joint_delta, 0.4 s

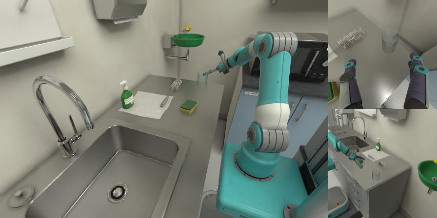R joints 72 21 98 55 32 0, 313 -480 1063, 60 -51 -62, -64 -77 2, 106, tips 0 -63 122, 10 62 123, -10 62 123. Torso joints 524. Camera 235 493 1429, 33 -76 -57, -92 -38 -2

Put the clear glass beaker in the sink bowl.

R444613363275412869500t500500500i500500500m500500500
